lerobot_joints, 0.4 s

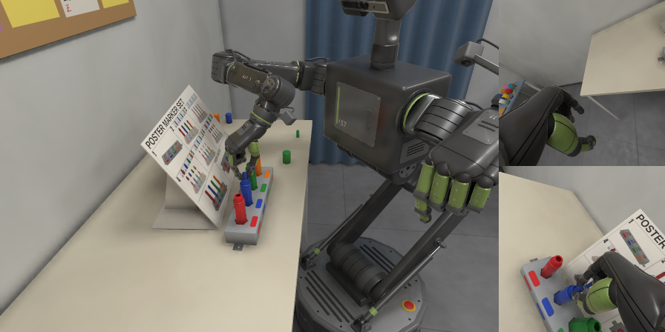R joints 103 22 -89 118 66 -97 101, 436 -20 138, 3 1 -100, 99 -12 3, 2, tips 16 35 124, 16 58 125, 7 45 63, -10 42 56, -22 42 51. L joints 131 88 -80 109 98 -102 18, 340 431 301, 0 0 -100, -100 9 0, 27, tips 15 -17 125, 15 -75 125, 6 -44 74, -10 -41 66, -21 -39 59. Torso joints 279. Base. Camera 700 627 599, -34 -78 -53, -89 44 -8
{"right_j1.pos": 103.4, "right_j2.pos": 22.2, "right_j3.pos": -88.9, "right_j4.pos": 117.8, "right_j5.pos": 65.7, "right_j6.pos": -96.7, "right_j7.pos": 100.8, "right_grip.pos": 2, "right_thumb_x.pos": 15.6, "right_thumb_y.pos": 35.2, "right_thumb_z.pos": 124.3, "right_index_x.pos": 16.0, "right_index_y.pos": 58.5, "right_index_z.pos": 125.4, "right_middle_x.pos": 6.7, "right_middle_y.pos": 45.0, "right_middle_z.pos": 62.6, "right_ring_x.pos": -10.4, "right_ring_y.pos": 42.4, "right_ring_z.pos": 56.0, "right_little_x.pos": -21.9, "right_little_y.pos": 41.5, "right_little_z.pos": 50.7, "left_j1.pos": 130.8, "left_j2.pos": 88.3, "left_j3.pos": -80.0, "left_j4.pos": 108.6, "left_j5.pos": 97.6, "left_j6.pos": -102.3, "left_j7.pos": 17.6, "left_grip.pos": 28, "left_thumb_x.pos": 15.2, "left_thumb_y.pos": -17.3, "left_thumb_z.pos": 124.9, "left_index_x.pos": 15.4, "left_index_y.pos": -75.4, "left_index_z.pos": 125.5, "left_middle_x.pos": 6.1, "left_middle_y.pos": -43.9, "left_middle_z.pos": 74.2, "left_ring_x.pos": -9.9, "left_ring_y.pos": -40.6, "left_ring_z.pos": 65.7, "left_little_x.pos": -21.1, "left_little_y.pos": -38.9, "left_little_z.pos": 59.3, "t1.pos": 279.0, "forward.pos": 0.0, "left.pos": 0.0, "turn_left.pos": 0.0}

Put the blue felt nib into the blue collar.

{"right_j1.pos": 103.4, "right_j2.pos": 22.2, "right_j3.pos": -88.9, "right_j4.pos": 117.8, "right_j5.pos": 65.7, "right_j6.pos": -96.7, "right_j7.pos": 100.7, "right_grip.pos": 8, "right_thumb_x.pos": 15.6, "right_thumb_y.pos": 31.2, "right_thumb_z.pos": 124.3, "right_index_x.pos": 16.0, "right_index_y.pos": 62.5, "right_index_z.pos": 125.3, "right_middle_x.pos": 6.7, "right_middle_y.pos": 45.0, "right_middle_z.pos": 64.6, "right_ring_x.pos": -10.4, "right_ring_y.pos": 41.4, "right_ring_z.pos": 57.0, "right_little_x.pos": -21.9, "right_little_y.pos": 40.5, "right_little_z.pos": 51.7, "left_j1.pos": 130.8, "left_j2.pos": 88.3, "left_j3.pos": -80.0, "left_j4.pos": 108.6, "left_j5.pos": 97.6, "left_j6.pos": -102.3, "left_j7.pos": 17.6, "left_grip.pos": 28, "left_thumb_x.pos": 15.3, "left_thumb_y.pos": -17.4, "left_thumb_z.pos": 124.9, "left_index_x.pos": 15.3, "left_index_y.pos": -76.0, "left_index_z.pos": 125.4, "left_middle_x.pos": 6.0, "left_middle_y.pos": -44.0, "left_middle_z.pos": 74.4, "left_ring_x.pos": -10.1, "left_ring_y.pos": -40.6, "left_ring_z.pos": 65.4, "left_little_x.pos": -20.8, "left_little_y.pos": -38.8, "left_little_z.pos": 59.4, "t1.pos": 278.9, "forward.pos": 0.0, "left.pos": 0.2, "turn_left.pos": 0.0}
